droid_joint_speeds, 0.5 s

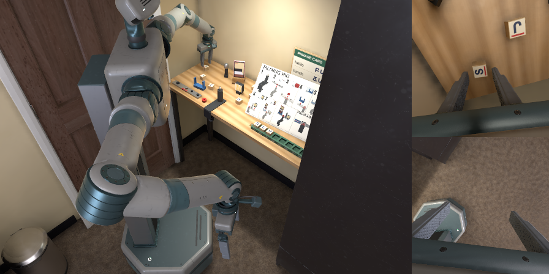R joints 2 109 -30 132 81 -54 56, 356 -506 285, 8 -2 -100, -26 -96 0, 128. L joints 37 79 -92 41 119 -48 -100, 260 918 55, -9 13 -99, -82 -58 0, 50. Torso joints 891. Base. Camera 316 -1027 1249, -3 71 -70, 100 0 -4

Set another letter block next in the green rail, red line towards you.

[0.00, 0.00, 0.00, 0.00, 0.00, 0.00, 0.00, 0.00, -0.09, -0.12, 0.05, -0.18, 0.10, 0.00, -0.11, 0.61, 0.000, 0.000, 0.000, 0.000]
